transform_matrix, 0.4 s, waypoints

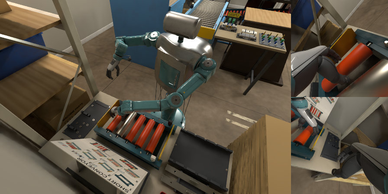R 479 -243 235, -1 0 -100, 100 -1 -1, 34, tips 15 23 124, 21 71 125, 4 72 125. L 625 -7 83, 8 3 -100, -37 93 0, 61, tips 15 -9 125, 21 -85 126, 4 -85 126. Base. Camera 831 527 941, -43 -49 -76, -76 65 1
right matrix: 0.005 1.000 -0.011 0.479 1.000 -0.005 -0.005 -0.243 -0.005 -0.011 -1.000 0.235; gripper: 0.034; thumb: 0.015 0.023 0.124; index: 0.021 0.071 0.125; middle: 0.004 0.072 0.125
left matrix: -0.928 -0.365 0.076 0.625 -0.364 0.931 0.027 -0.007 -0.081 -0.002 -0.997 0.083; gripper: 0.061; thumb: 0.015 -0.009 0.125; index: 0.021 -0.085 0.126; middle: 0.004 -0.085 0.126
base: 0.000 0.000 0.000

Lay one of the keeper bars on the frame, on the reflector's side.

right matrix: 0.011 1.000 -0.013 0.478 1.000 -0.011 -0.005 -0.243 -0.005 -0.013 -1.000 0.234; thumb: 0.015 0.022 0.124; index: 0.021 0.072 0.125; middle: 0.004 0.071 0.125
left matrix: -0.872 -0.485 0.067 0.615 -0.484 0.874 0.036 0.047 -0.076 -0.001 -0.997 0.138; gripper: 0.033; thumb: 0.015 -0.023 0.125; index: 0.021 -0.069 0.126; middle: 0.004 -0.071 0.126
